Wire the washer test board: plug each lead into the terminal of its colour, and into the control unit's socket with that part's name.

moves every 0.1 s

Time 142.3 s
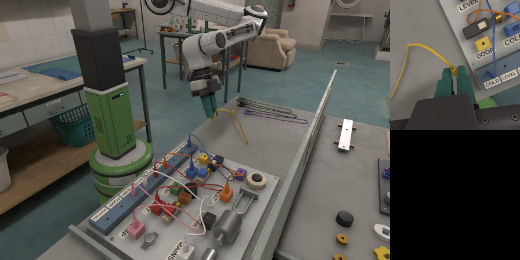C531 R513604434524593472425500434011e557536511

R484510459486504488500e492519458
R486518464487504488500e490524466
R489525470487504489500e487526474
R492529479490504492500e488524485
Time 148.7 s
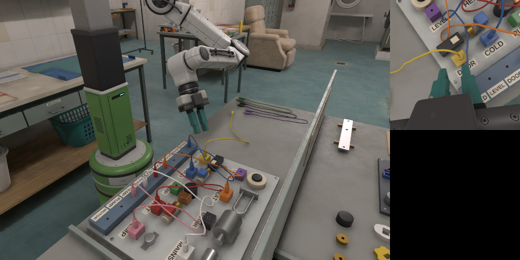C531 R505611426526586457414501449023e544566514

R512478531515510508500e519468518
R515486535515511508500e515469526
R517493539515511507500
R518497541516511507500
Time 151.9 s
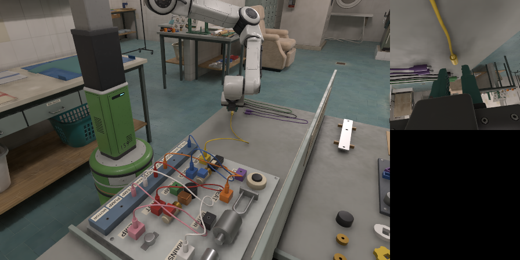C531 R543631508514571569402500519023e554539531

R502515513509499498500
R501515509505499499500
R501511506502500499500
R501507503
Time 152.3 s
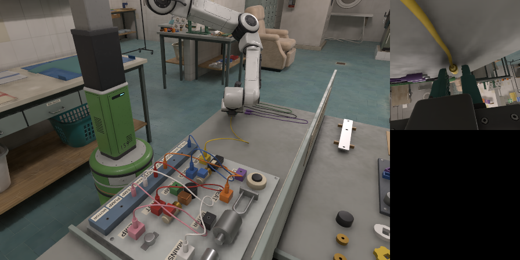C531 R544637513514564575402500518023e553544529

R500503501500500500500
hold
hold
R500501500500500500478
hold
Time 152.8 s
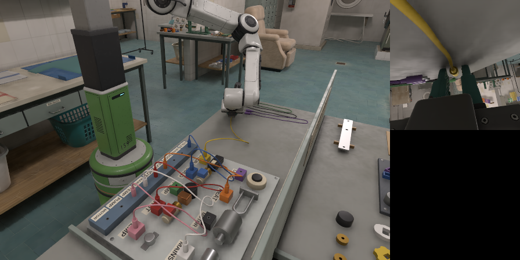C531 R544637513514564576402500518023e553545528

hold
hold
hold
hold
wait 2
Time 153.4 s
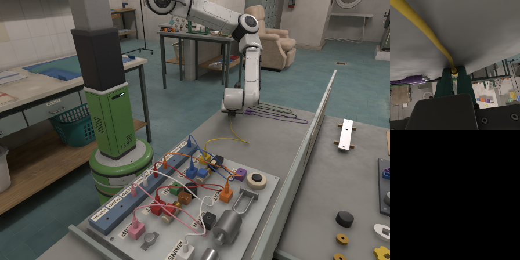C531 R544637513514564576402500518012e553545528

R499496499
R498490498499500500500
R495480493497498500500
R491472488494495501500
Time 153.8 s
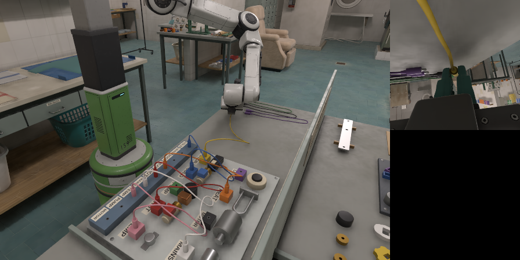C531 R543632511513566574401501516012e554543530

R487466483490492501500e503479516
R484464480487490501500e501479520
R483464477485489501500e498484521
R482466475484488501500e500478516
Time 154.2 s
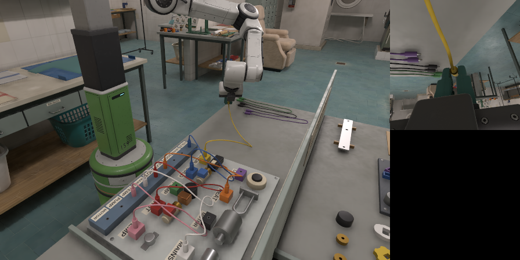C531 R536617502502580560400501502012e554535537

R481469472484488500500e502477509
R479471470485488500500e501484507
R477477467485488499500e499497505
R476482464485488498500e499506501
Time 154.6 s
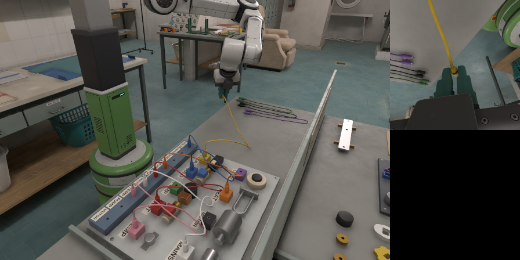C531 R527606489494591541401501484012e554528540

R475489461484488497500e499512495
R474494460485488497500e500516489
R474498459485488496500e501517485
R474500459485489495500
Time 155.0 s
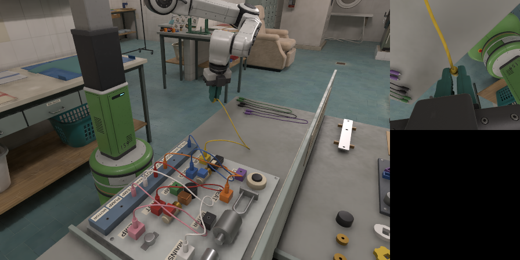C531 R517604472494598519406501467012e555534536

R474500459485489495500
R474500459485488494500
R475500459485488493500
R475500459486489493500
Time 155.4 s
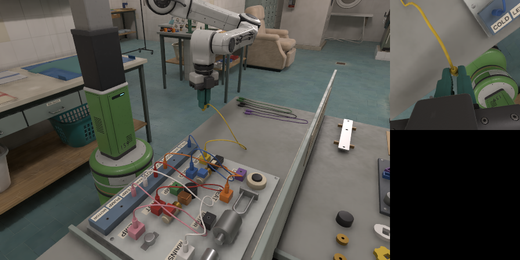C531 R506604455502600498412501452012e554543525

R476500459486489492500
R476499460486488492500e493519452
R476499460487488491500e491517446
R476499460488488490500e488515441
